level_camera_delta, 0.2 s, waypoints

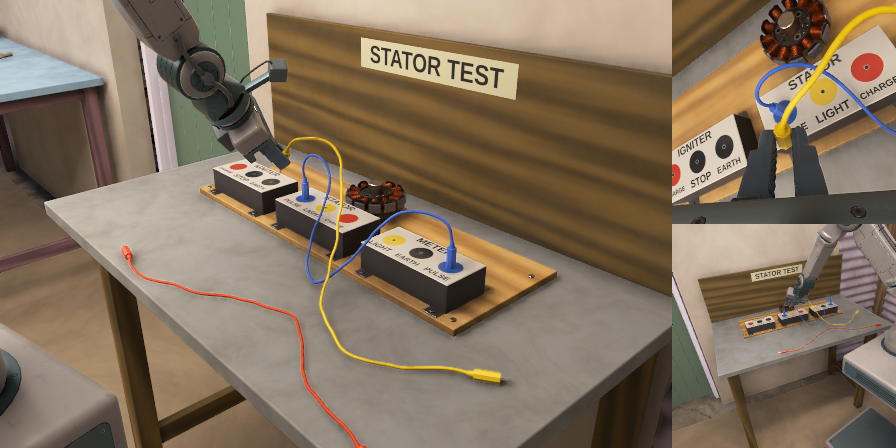R -96 337 969, 43 74 52, 34 40 -85, 11. Base. Camera 491, -1 43 91, 100 2 0

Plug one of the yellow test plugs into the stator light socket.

R528508502490494485489 B500500500
